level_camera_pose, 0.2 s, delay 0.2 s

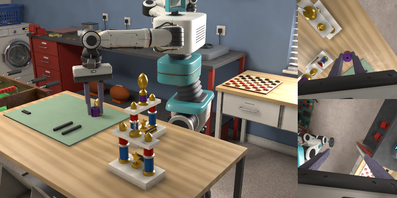R 275 414 2231, 0 100 0, 40 0 92, 128. L -199 457 1099, 0 100 0, -95 0 -30, 30. Base. Camera 1506, 0 35 94, 100 1 0
R569603808500600500540500592128 L450614525500600500405500470030 B500500500

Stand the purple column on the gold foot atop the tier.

L469607509500600500405500470000
